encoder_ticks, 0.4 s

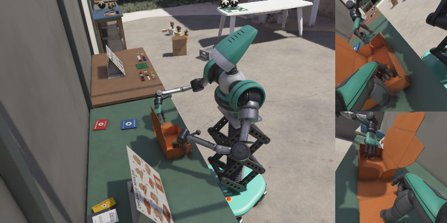R joints 19 47 -13 91 96 -72 -48, 463 -236 48, -13 35 -93, 55 80 22, 51, tips 15 2 125, 15 92 125, 6 44 74, -10 40 66, -21 39 60. L joints 33 40 -42 107 71 -74 -43, 407 92 20, -2 6 -100, -8 99 7, 47, tips 15 -16 125, 21 -79 126, 4 -77 125, -13 -78 121, -28 -80 109. Torso joints 254. Base. Camera 721 1332 1122, -16 -83 -53, -97 24 -8
2268,2579,1898,3086,3142,1232,1501,51,15,2,125,15,92,125,6,44,74,-10,40,66,-21,39,60,2422,2507,1569,3270,2850,1202,1559,47,15,-16,125,21,-79,126,4,-77,125,-13,-78,121,-28,-80,109,254,0,0,2048

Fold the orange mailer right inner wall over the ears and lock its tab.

2164,2609,1934,3189,3099,1394,1811,50,16,2,124,15,92,125,7,44,74,-10,40,66,-21,38,60,2424,2502,1556,3253,2837,1192,1559,49,15,-16,125,20,-74,126,5,-84,128,-13,-78,121,-28,-80,109,252,0,0,2048
